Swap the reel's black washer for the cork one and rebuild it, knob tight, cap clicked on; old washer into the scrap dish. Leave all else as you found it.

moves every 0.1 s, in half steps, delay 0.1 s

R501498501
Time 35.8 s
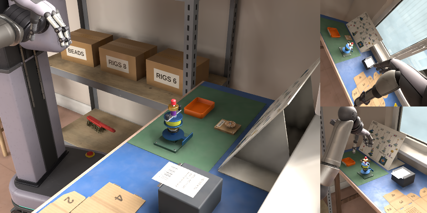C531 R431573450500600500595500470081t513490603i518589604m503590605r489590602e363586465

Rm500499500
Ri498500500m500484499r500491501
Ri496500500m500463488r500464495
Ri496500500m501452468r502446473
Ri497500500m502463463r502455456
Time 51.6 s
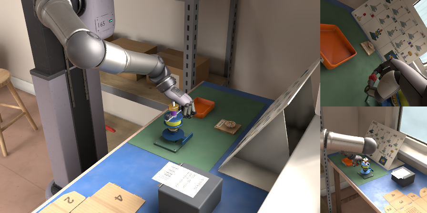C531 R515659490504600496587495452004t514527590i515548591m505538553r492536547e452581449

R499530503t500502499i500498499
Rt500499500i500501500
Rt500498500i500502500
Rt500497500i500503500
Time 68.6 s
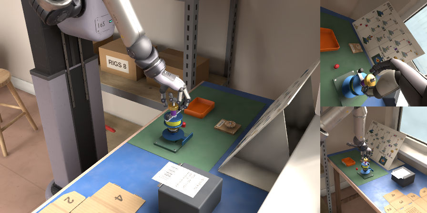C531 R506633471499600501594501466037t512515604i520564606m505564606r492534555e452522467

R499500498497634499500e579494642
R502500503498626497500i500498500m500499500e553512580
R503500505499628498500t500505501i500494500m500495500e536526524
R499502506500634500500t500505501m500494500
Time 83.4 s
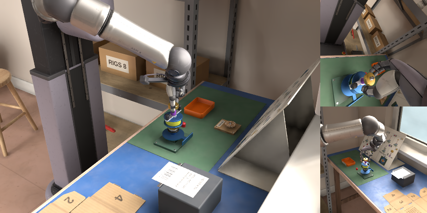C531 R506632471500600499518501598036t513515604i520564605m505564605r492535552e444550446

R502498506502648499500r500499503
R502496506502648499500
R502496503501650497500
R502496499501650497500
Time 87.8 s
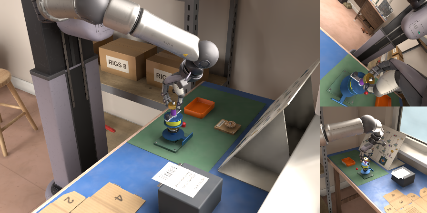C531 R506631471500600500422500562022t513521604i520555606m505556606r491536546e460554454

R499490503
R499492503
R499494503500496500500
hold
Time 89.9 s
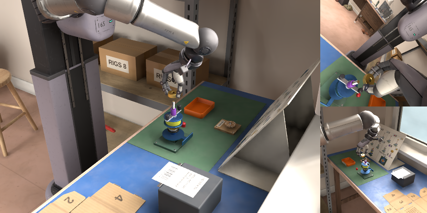C531 R505626478500600499429500570023t513519604i521554605m506555605r491536546e459549455

R494530531500550500500i499495499m500494498
R496532529500550500500
R497532527500550500500
R497532527502550499500
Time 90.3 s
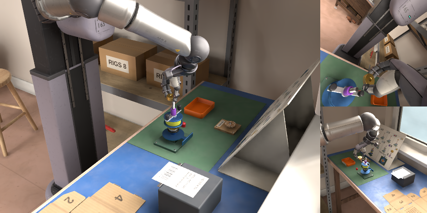C531 R505631482500600499452500588023t513519604i521554605m506555605r491536546e457550453

R497534527502550499500
R495534528500550500500
R497534527500550500500
R495534525500548500500
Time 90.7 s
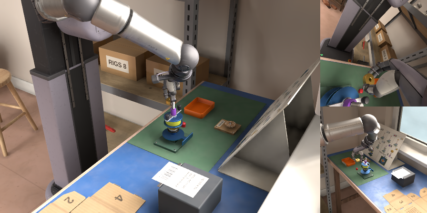C531 R504637486500600500478500598023t513519604i521555605m506555606r491536546e454551450

R497534524500548500500
R497534524500550500500
R497536524499550498500
R496536522499550498500
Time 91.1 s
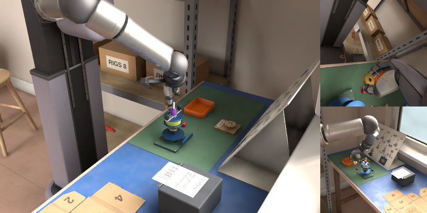C531 R504643490499600500506500600023t513519604i521555605m506555606r491536546e452552449

R496536522499550498500
R496536519500550500500
R496538519500548500500
R498538518500548500500
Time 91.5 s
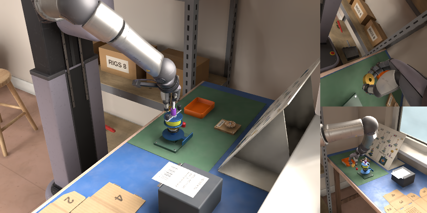C531 R503649493500600499534501594023t513519604i521555605m506555606r491536546e451553449

R499538516500548500500
R497538514500550500500
R498540511499548498500
R498540508499538498500
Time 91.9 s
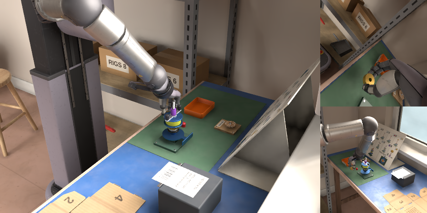C531 R503655496499600500558501581023t513519604i521555605m506555606r491536546e453554450

R499538506499524498500t501509498i499496499m499495498
R499526503t500503500i500499500m500498500
R500514500500504500500t500499500i500501500m500501500
Rt500498500i500502500m501502500
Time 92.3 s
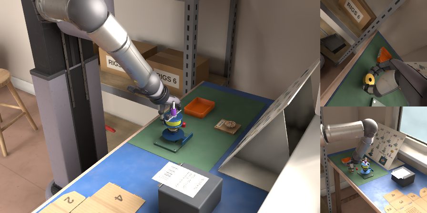C531 R503662497500600499571501570023t513519604i521555605m505555606r491536546e456558450

Rt500497500i500504500m500504500
R499500503t500496500i500505500m500505500
Rt500496500i500508500m500509500r500499504
Ri499508500m500508500r500499505
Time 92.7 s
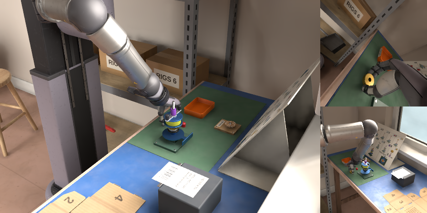C531 R503662497500600500572500570029t513516605i521558605m506558605r491536546e456558450

Rt500499500i499507500m500507500r500500506
R501488502500502500500t500502500r501499505
R501468502500508500500m499503500r501499504
R501442497500520500500i500499500m500499500
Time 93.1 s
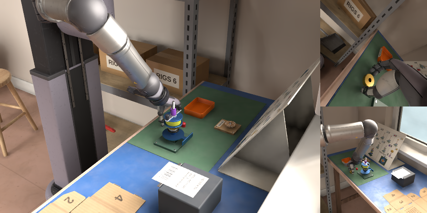C531 R503662497500600500572500570040t513513605i520566605m506566605r491535553e456558450

R502418492500532500500i500497500m500497500
R502402482500542500500t500505500i500495500m500495500r500500501
R504398471500548500500i500495500m500495500
R505400455500550500500t500505500i500495500m500495500
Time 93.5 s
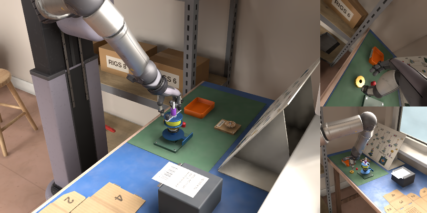C531 R503651495500600500581500558035t513516605i520564605m505564605r492534555e454546452

R508408441500550500500t500501500i500499500m500499500
R509422425500550500500t500505499i500497500m500497500r500500499
R510436413500550500500t500501500i500499500m500499500r499500500
R510458413500546500500t500505499i500497499m500497499r500500499
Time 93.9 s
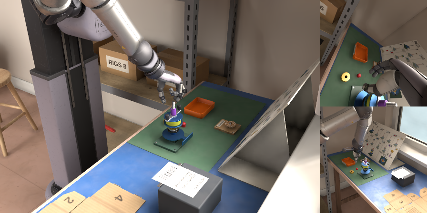C531 R504636486500600500594500533027t513520604i520560605m505560605r492534555e446531456

R511484422500540500500t500499500i500499500m500499500r500500501
R509510443498528501500
R504532468498516501500
R503536486t500503500i500496500m500496500
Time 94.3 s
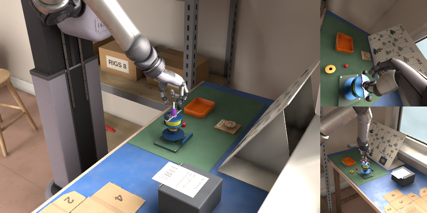C531 R506631473500600500599500510023t513522604i520558605m505558605r492534556e442527457

R501524497499504498500i500495500m500495500
Ri500495500m500495500
Rt500503500i500495500m500495500
Rt500503500i500495500m500495500
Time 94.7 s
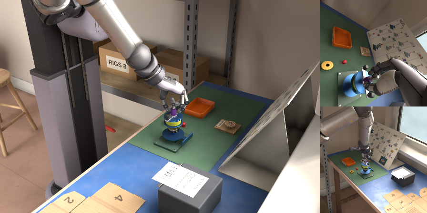C531 R506636471500600500600500507017t513524604i520554605m505554605r492534556e444530455

R501500502i500495500m500495500
Rt499503500i500495500m500495500
Rt499498500m500500499
Rt500504499i500498499m500498499r500500499
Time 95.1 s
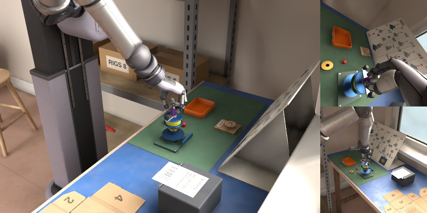C531 R506636471500600500600500507011t513526604i520549606m505550606r492534556e444531455

Rt501509498i499497499m500496498r500500497
R499492503t501512497i499496498m500494498
R499476503
R499452503t501511497i499494498m499493497r500500498
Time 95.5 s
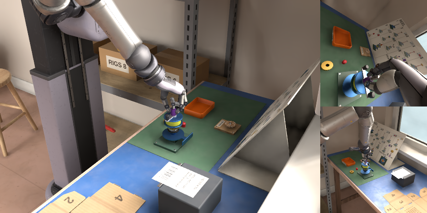C531 R506636471500600500600500507009t513527604i520548606m506550605r492534554e444530455

R499426503r500500498
R502408506500504500500r500500498
R508400512498510501500r500500498
R520422525498516501500
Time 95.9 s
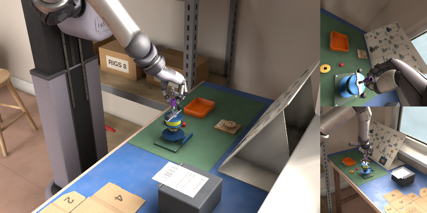C531 R506626471501600500600499506008t513528604i520547605m505549605r492534551e440522459

R536466541499518503500r500500498
R548520555501520502500
R556566563500524500500r500501498
R557596565500526500500e619564527
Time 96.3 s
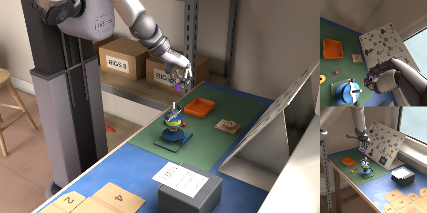C531 R511618477500600500600500497008t513528604i520547605m505549605r492534549e445514471

R554612565500528500500
R550620562500530500500
R548626559501530497500r500501499
R545622554501528497500
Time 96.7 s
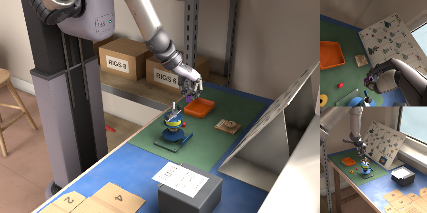C531 R520635486499600500598501482008t513528604i520547605m505549605r492535548e464526476

R539614549499526498500
R528596537500520500500
R517574525
R506548513t500506498i499497499m500497499
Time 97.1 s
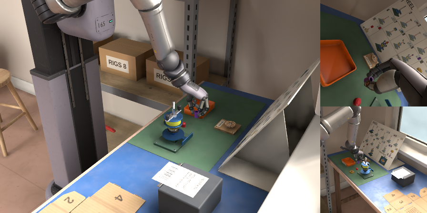C531 R527654494499600500594501467008t513528604i520547605m505549605r492536547e478543483

R502526503499502498500t499500500i500499500m500499500
Rt500498500i500502500m500502500
Rt500498500i500503500m500503500
Rt500497500i500505500m500504500
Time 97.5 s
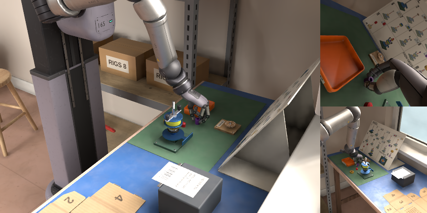C531 R528661495500600500594500465010t513526605i520548606m505550606r492536547e481549484

Rt500495500i500508500m500506500r500499502
R499498503t500497500r500499504
Rr500498505
R499496503r500499505
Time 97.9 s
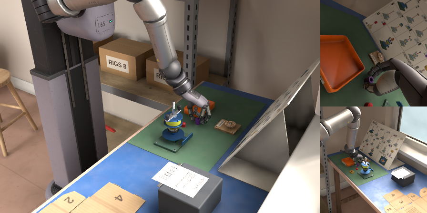C531 R528661495500600500594500465021t513522605i520555605m505555606r492535549e481549484

R498484501r500499504
R498472501r500500503
R500474500
R498484501
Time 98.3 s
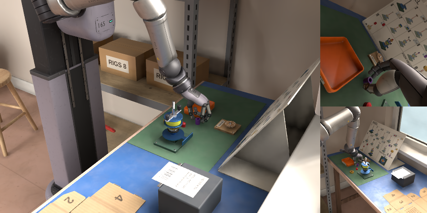C531 R528659496500600500594500465022t513522605i520557605m505557606r492534554e480547484

hold
hold
hold
hold
hold
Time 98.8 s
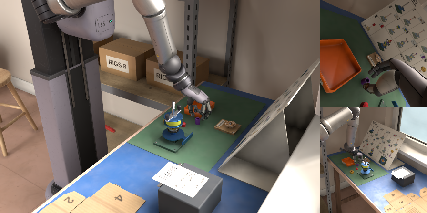C531 R528657495500600500594500465022t513522605i520557605m505557606r492534555e480545484

hold
R500500500
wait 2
R500498500i500502500
Rt500493502i499510502m500493495
Rt500481502i497521502m499484481
Rt500473499i495527499m500482468
Rt500475497i495522496m501489466
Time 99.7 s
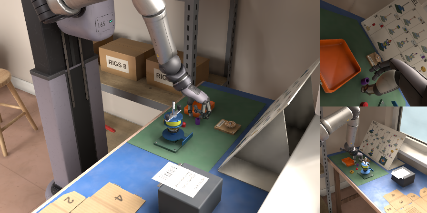C531 R528657495500600500594500465036t513510607i519572608m504545594r492534555e480545484

Ri495512496m501495476
Ri497506498m500498490
Rm500499495
hold
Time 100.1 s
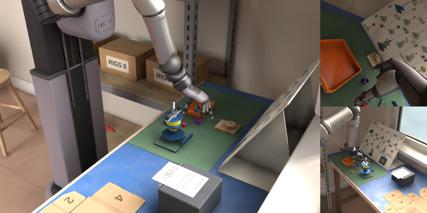C531 R528657495500600500594500465058t512490603i513586605m505536565r492534555e480545484

hold
R490486490504498499500t500508500i499492501
R480474478506496498500t500511496i499488496
R471458469510494498500t500513493i500489495
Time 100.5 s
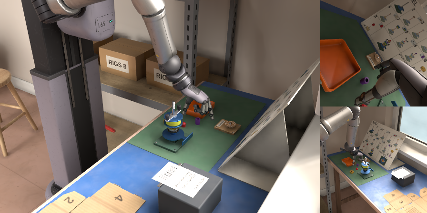C531 R527656495500600501594500465054t513494604i513584605m505537563r492534555e480545484

R468448464512492496500t500513487i500488486
R469440466513492498500t501512490i501490490
R470438467512492496500t501511493i501490493
R471436469512492496500t501509497i501490498
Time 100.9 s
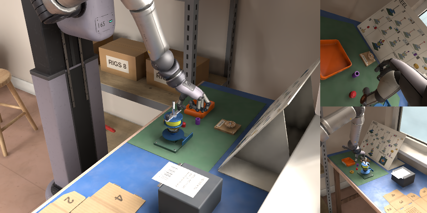C531 R522648489501600507595501469029t513510592i513568592m505537563r492534555e472539474

R471436469514492495500i500495499
R471434469515492497500i501495500
R471434469513492498500t500501500
R471436469513492498500
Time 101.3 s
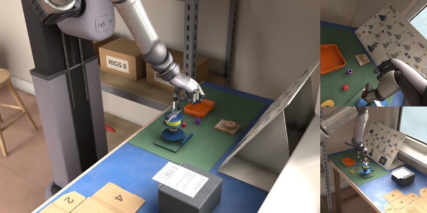C531 R518637484503599515596501474018t514517590i514560592m505537563r492534555e460532465

R471438469512492496500t500502500i500498500
R469440466512492496500t499500500
R467446462512492496500t500503499i500495498m500500498r500500499
R464466462513492498500t500501500i500499500m500500499r500500501
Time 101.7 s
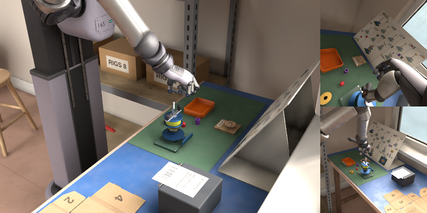C531 R513627478504597522598501478016t514518590i514558592m505537562r492534555e447526460

R465492463513492498500t501504499i501496499m500500499r500500499
R472524471513492498500t500501501i499502501m500500501r500500501
R481550476513492498500
R488566486514492495500i499503501
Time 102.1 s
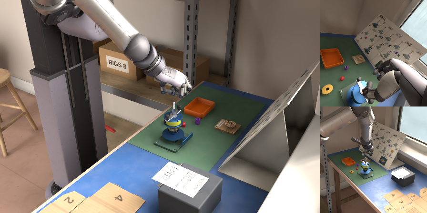C531 R508627473504595530598501483012t514521590i514556591m505536562r492534555e435528453

R494572492512492496500
R495570496510494498500
R499560498
R498540501
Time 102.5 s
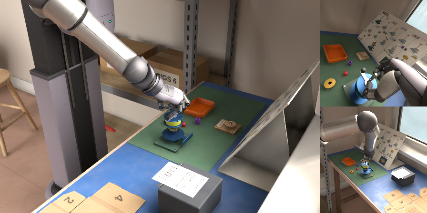C531 R506638471504593536599501487014t514521591i514558592m505537562r492534556e432542445

Rt501505500i501495500
hold
R501502502i501495500
R501500502i500495500
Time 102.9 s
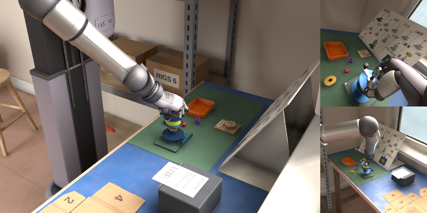C531 R506642471504593537599500487008t515525591i515554592m505537562r492534556e432547443

Ri500495500
Rt500498499i500499499
Rt500502498i501496498m500500499r500500499
Rt500506496i501494496m500500497r500500497
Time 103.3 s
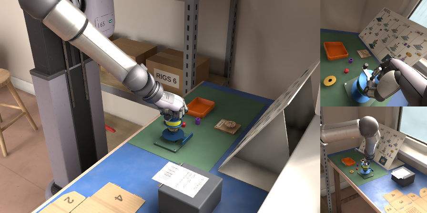C531 R506642471504593537599500487008t515524591i515552592m505537562r492534556e433547443

Rt500508496i501492495
R499490503m500500497
R499478503t501509496i502490495m500500497r500500498
R501454502r500500498
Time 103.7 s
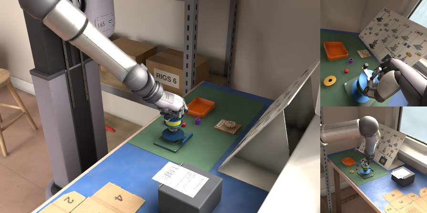C531 R506641471504593537599500487007t515524590i515552592m505537559r492534553e433547443

R499428503m500500497r500500498
R499414503r500500498
R499414503
R510436510500502500500t500509496m500500498r500500498
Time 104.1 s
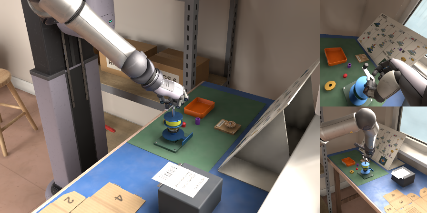C531 R506630471505593537599500487007t515524591i515552592m505537556r492534550e431539446

R529466524500506500500
R552498544500512500500
R577526561500518500500m500501499r500501498
R592546573500522500500
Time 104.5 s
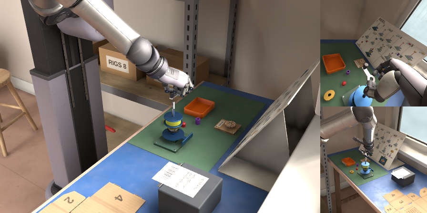C531 R512625475506593537599500483007t515524591i515552592m505537554r492534549e434532450

R599556580500522500500e622546535
R599562583502524499500e622556542
R597566584501524497500m500500499r500501500e616560551
R596570582501524497500e616568566
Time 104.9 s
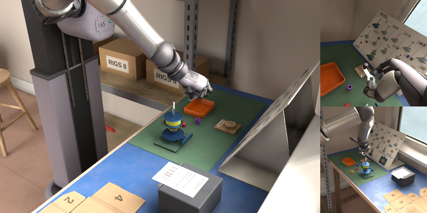C531 R528635487510593536596501471008t515524591i515552592m505538553r492535547e453538455

R595574580499524498500e608572576
R593578579500524500500
R590582577500524500500
R581584571499524498500
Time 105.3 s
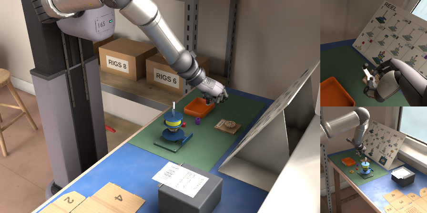C531 R543647500515593534591501458008t515524591i515552592m505538552r492536547e471549467

R567586558499522498500
R548578542499518498500
R527562525
R512542511t500505498i501495498
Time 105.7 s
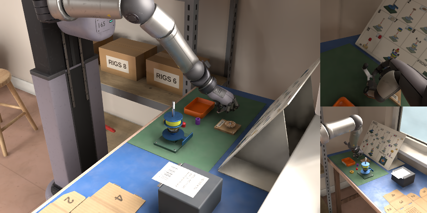C531 R554661509519593532585501448008t515524591i515552592m505538552r492536547e482562481

Rt500500499i500499500
R500510500t500498500i500502500
Rt500497500i500503500
R498500501t500496501i500504500
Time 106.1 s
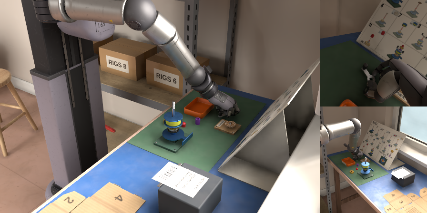C531 R555665509520593532585500447009t515523591i515552592m505538552r492536547e483568484

Rt499499500i499504500m500499504r500499504
Rm500500505
Rm500500505r500499505
R498496501t500501500m500500505r500499504
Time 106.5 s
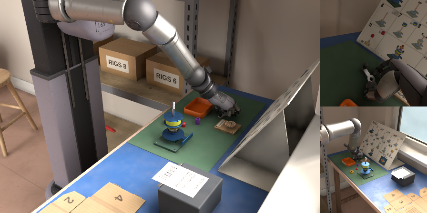C531 R555665509520593532585500447013t514521591i514557592m505537556r492535551e483568484

R498482501m500500505r500499504
R498466501
R500452500
R498450501m500500501
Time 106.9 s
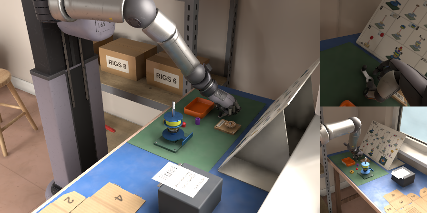C531 R555662509520593532585500447012t514522591i514557592m505537561r492534555e483566483

R500462500
hold
hold
hold
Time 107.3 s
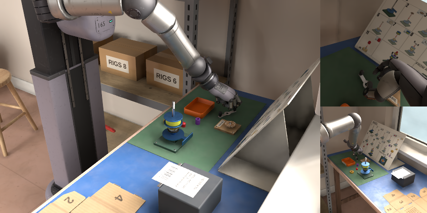C531 R555656509520593532585500447012t514522591i514557592m505537562r492534555e483560483

R499498503
hold
Ri500501501m500500501
Rt501495506i500508508m499500510
Rt500483513i501520513m499509528
Rt501474513i502527511m499533540
Rt499474506i505523504m501551532
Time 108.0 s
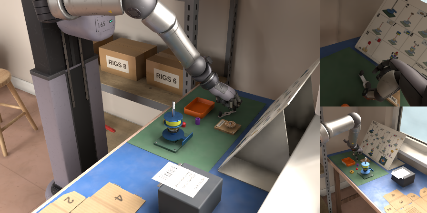C531 R555656509520593532585500447022t515517597i514566600m504537573r492534555e483560484

Rt498482500i503510500m501543516
Ri504504499m501526502
hold
hold
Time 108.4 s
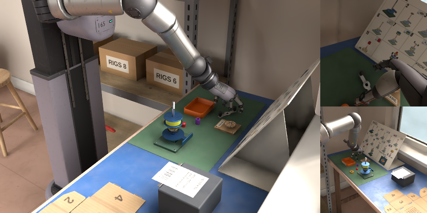C531 R555656509520593532585500447081t513491604i518586605m505586606r492534555e483560484

R481486486497498499500t500509501i501492500m500491500
R463474472491494501500i500488501m500488500
R438452453486490505500i500494500m500494500
R419436439482486505500t500505500i500496500m500495500e454412451
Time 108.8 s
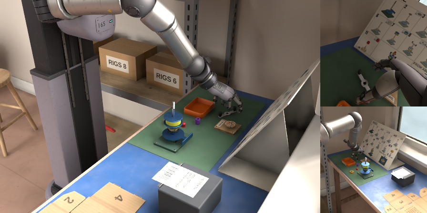C531 R553655508519593530585499448072t513496604i520581605m505581605r492534555e482558482

R408426430478484508500t500504500i500499500m500498500e442402448
R401422427478482508500t500508501i500495501m500495500r500500498e432396455
R398422427477482509500t500503500i500499500m500499500r500500501e426396464
R397426425477482509500t500499500r500500501e421404470
